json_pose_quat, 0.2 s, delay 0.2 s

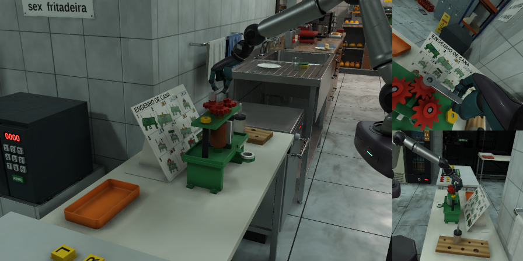R 585 -288 1044, 0 0 -100, 94 -34 0, 12, tips 15 34 123, 23 61 125, 6 61 125, -10 40 63, -21 39 57. Base. Camera 591 1088 1380, 6 -94 -34, -100 -7 1
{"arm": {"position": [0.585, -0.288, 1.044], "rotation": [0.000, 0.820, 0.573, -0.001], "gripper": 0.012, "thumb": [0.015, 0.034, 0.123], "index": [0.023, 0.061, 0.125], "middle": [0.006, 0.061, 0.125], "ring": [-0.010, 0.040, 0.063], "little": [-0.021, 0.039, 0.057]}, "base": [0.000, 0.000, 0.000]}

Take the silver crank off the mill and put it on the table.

{"arm": {"position": [0.586, -0.288, 1.066], "rotation": [0.000, 0.820, 0.573, 0.003], "gripper": 0.000, "thumb": [0.018, 0.058, 0.114], "index": [0.022, 0.048, 0.120], "middle": [0.005, 0.049, 0.119], "ring": [-0.010, 0.040, 0.059], "little": [-0.020, 0.040, 0.054]}}
